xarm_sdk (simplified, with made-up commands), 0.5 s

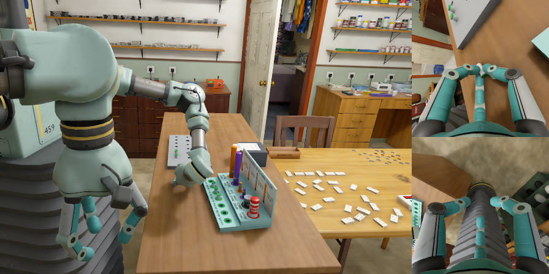R 391 -323 302, 1 0 -100, -95 -32 -1, 43, tips 0 -29 147, 26 15 147, -25 15 146. L 339 331 18, -44 68 -58, 89 23 -40, 9, tips 0 13 146, 8 -5 144, -12 -9 147. Base. Camera 579 -617 592, -14 92 -37, 98 17 4
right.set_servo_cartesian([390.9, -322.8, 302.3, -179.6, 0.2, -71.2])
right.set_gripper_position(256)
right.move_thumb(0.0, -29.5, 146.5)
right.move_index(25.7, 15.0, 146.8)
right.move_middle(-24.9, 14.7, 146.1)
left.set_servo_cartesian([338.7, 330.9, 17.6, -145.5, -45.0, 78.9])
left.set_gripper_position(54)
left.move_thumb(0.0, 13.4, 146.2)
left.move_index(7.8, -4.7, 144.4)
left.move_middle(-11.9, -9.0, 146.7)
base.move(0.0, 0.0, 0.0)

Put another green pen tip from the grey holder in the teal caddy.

right.set_servo_cartesian([390.9, -322.6, 302.3, -179.6, 0.1, -71.3])
right.set_gripper_position(257)
right.move_thumb(0.0, -29.2, 146.5)
right.move_index(25.9, 15.2, 146.9)
right.move_middle(-25.0, 14.9, 146.1)
left.set_servo_cartesian([339.3, 330.7, 25.8, -150.0, -39.9, 80.8])
left.set_gripper_position(0)
left.move_thumb(0.0, 10.7, 145.0)
left.move_index(7.7, -4.9, 144.5)
left.move_middle(-9.1, -4.0, 145.1)
base.move(0.0, -0.1, 0.0)
